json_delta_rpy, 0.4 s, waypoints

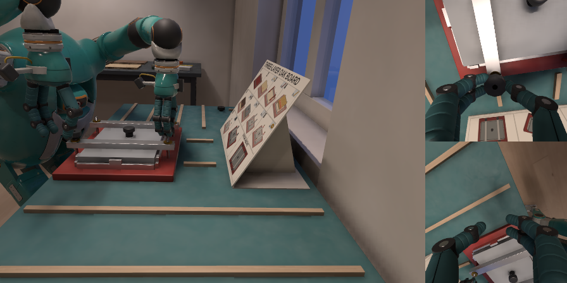R 469 -378 983, 0 -1 -100, -100 5 0, 32, tips 0 -25 145, 12 24 146, -12 24 146. L 575 -130 926, 0 -1 -100, -18 98 -1, 24, tips 0 21 144, 12 -20 146, -12 -22 146. Base. Camera 927 -777 1178, -31 88 -36, 94 34 4

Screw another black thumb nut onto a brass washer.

{"right": {"position": {"x": 0.0, "y": 0.0, "z": 0.1}, "thumb": {"thumb_x": 0.0, "thumb_y": 0.7, "thumb_z": 0.0}, "index": {"index_x": 0.0, "index_y": 0.2, "index_z": 0.0}, "middle": {"middle_x": 0.0, "middle_y": 0.2, "middle_z": 0.0}}, "left": {"position": {"x": -0.6, "y": -0.4, "z": -4.4}, "rotation": {"roll": 0.0, "pitch": 0.0, "yaw": 8.9}, "grip": 0.08, "thumb": {"thumb_x": 0.0, "thumb_y": -25.3, "thumb_z": -11.1}, "index": {"index_x": 0.0, "index_y": 20.5, "index_z": -8.6}, "middle": {"middle_x": 0.0, "middle_y": 23.6, "middle_z": -9.0}}, "base": {"forward": -0.1, "left": 0.0, "turn_left": 0.0}}
